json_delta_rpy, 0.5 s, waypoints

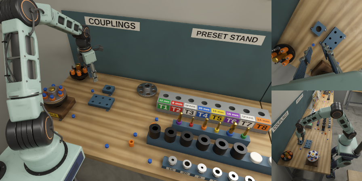R 557 79 136, 6 -4 -100, -62 -79 -1, 42. Base. Camera -225 -414 797, 72 21 -66, 28 -96 -1

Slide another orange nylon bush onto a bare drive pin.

{"arm": {"position": {"x": -74.1, "y": -181.7, "z": -25.3}, "rotation": {"roll": -2.7, "pitch": -2.3, "yaw": 13.1}}, "base": {"forward": -0.2, "left": -0.2, "turn_left": 0.0}}
